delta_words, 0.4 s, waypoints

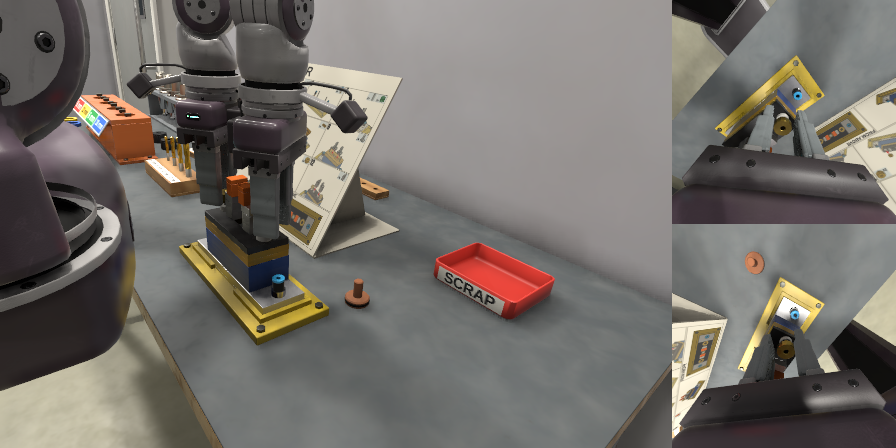R -62 202 440, 0 100 0, -23 0 -97, 30. L -148 202 526, 0 100 1, 22 -1 98, 30. Base. Camera 317, 3 42 91, 100 -6 0

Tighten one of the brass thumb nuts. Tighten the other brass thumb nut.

R left 1 near 2 cw 8 close 30 L right 1 away 2 cw 8 close 30 B500500500
